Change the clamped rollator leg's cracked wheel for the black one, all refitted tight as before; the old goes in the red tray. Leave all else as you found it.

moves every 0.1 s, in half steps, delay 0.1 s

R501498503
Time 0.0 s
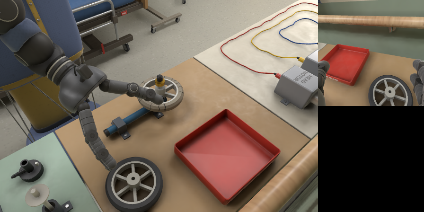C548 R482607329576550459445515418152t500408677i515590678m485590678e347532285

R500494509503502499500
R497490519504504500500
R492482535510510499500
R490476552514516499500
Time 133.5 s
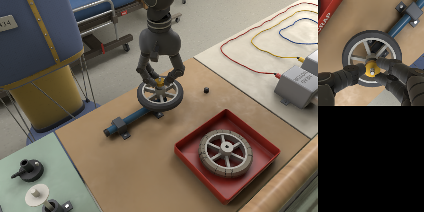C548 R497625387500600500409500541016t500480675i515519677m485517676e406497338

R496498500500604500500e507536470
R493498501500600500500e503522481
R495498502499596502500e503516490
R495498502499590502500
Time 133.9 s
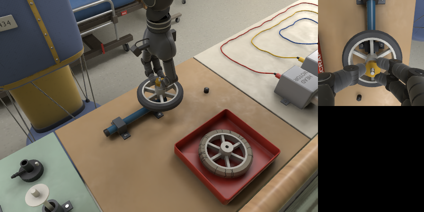C548 R497625387500600500460500591016t500480675i515519677m485517677e406503333

R494498503499592502500
R494498503500598500500e508532477
R495498504500600500500
R495498504499600502500
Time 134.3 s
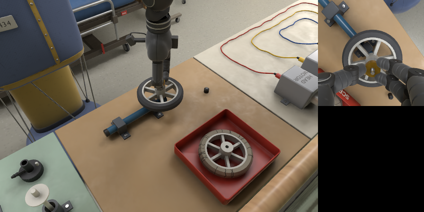C548 R497625387500600500528500596016t500480675i515519677m485517677e407509328

R495498504499600502500e510532485
R497500505499600502500
R497498505500594500500e506518494
R500498504500584500500e498482512
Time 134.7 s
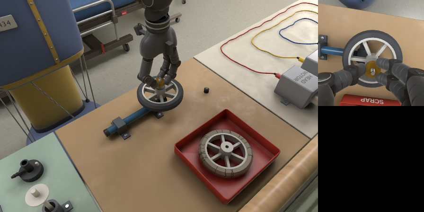C548 R496625387500600501583500556015t500481675i515516676m485520677e408514325

R502498501497572501500i500472486m500467485e497472519
R504498497497556501500i500475487m500465484e500486512
R506500494500542500500t500537478i500480490m500462482e498488508
R504500493500528500500i500480489m500465484e497482510
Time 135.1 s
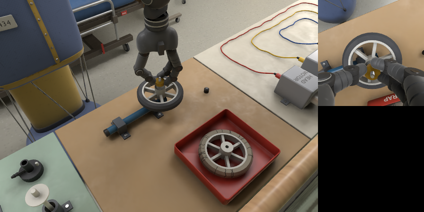C548 R496625389500600500598500518012t500481675i515507674m485523678e408510328

R503498490500516500500e497482510
R503498490t500536479i500483490e497492505
hold
hold
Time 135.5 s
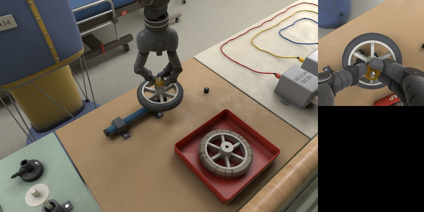C548 R496625389500600500599500512011t500481675i515506673m485523678e407507330

hold
Rt500525488i500489494m500476491
Rt500506498i500501501m500494499
Rt500499500i500505502m500501500
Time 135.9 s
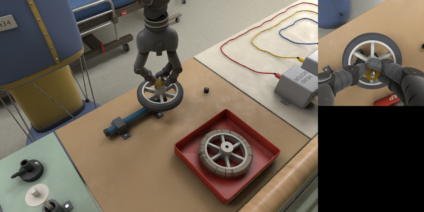C548 R496625389500600501599500512011t500480675i515502671m485525679e407507330

Rt500498500i500506502m500502500
R503500490t500497499i500508502m500502499
Rt500495500i500514504m500504500
Rt500485501i500532506m500511500
Rt500489502i500540508m500509500
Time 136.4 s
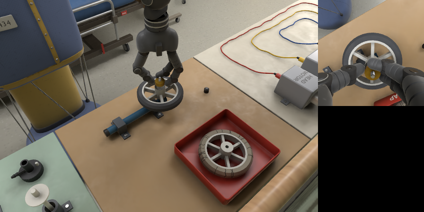C548 R495625389500600501599500512023t500472675i515504670m485530678e407508329

Ri500546508m500504500
Rt500498501i500548508
Rt500499500i500521503
Ri500494500
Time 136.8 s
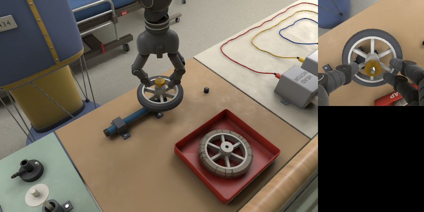C548 R496626386500600501599500511055t500465677i515550678m485535678e407508329

Ri500485500
Ri500487500
hold
hold
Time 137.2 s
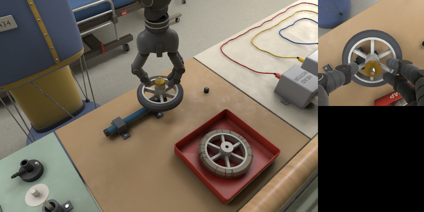C548 R496625387500600500599500511048t500465676i515536678m485534678e407507330

R501492503
R501474503500496500500
R501454503500490500500
R504440505500488500500
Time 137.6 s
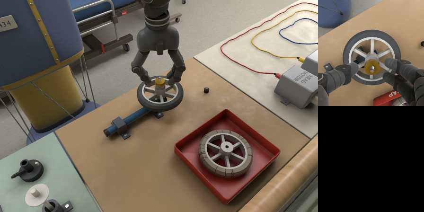C548 R496621387500600500599500514047t500465676i515535678m485534678e405505330

R515440510500486500500t500506500i500493500m500494500e497464530
R536462517499484502500t500505500i500495500m500496500
R559486525499482502500t500513496i500489497m500489497
R585504535500482500500t500504500i500495500m500495500
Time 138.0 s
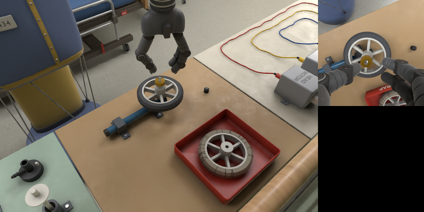C548 R503613390499600500597501525034t500472676i515528678m485529678e409500339

R600514541498478499500t500503501i500496500m500496500e575518575
R606520544498476499500t500500502i500497501m500498501e580522587
R603530545499474497500t500510497i500492498m500492498e577530583
R594550540499472497500t500501500i500499500m500500501e575544575
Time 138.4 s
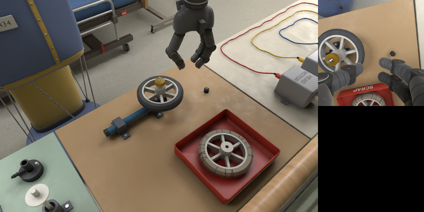C548 R524617399499600500591501541023t500477676i515522678m485523677e425504356

R576570532499472497500t500507498i500494499m500495499e568552560
R552588522499474497500t500496502i500502501m500501501e554558534
R530590512499476497500e539554512
R511572504499482497500e523542499
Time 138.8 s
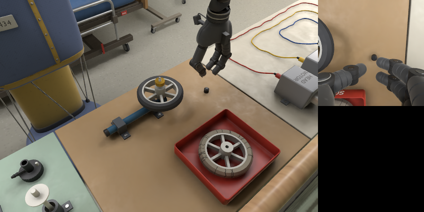C548 R537634404498600500581501558021t500477676i515521678m485521678e437515366

R501546503501490498500e511528492
R497520501501496498500
R497506501
hold
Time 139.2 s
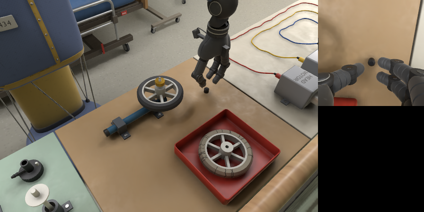C548 R537641404499600500579501562024t500476677i515522678m485522678e438518365

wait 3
R497496501
hold
hold
R497498501
hold
hold
R499508502
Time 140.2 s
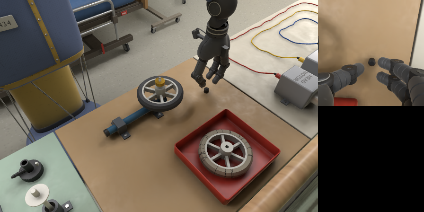C548 R537641404499600500579500562024t500476677i515522678m485522678e438518365

R500524500
R500534500
R500530500
R497526501
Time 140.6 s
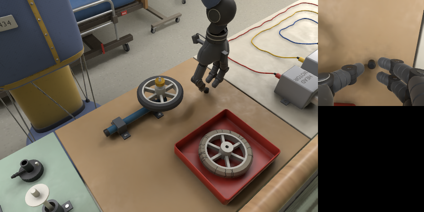C548 R537647404499600500579500562024t500476677i515522678m485522678e440522364

R497524501
R498516499
hold
Rt500502500i500499500m500499500
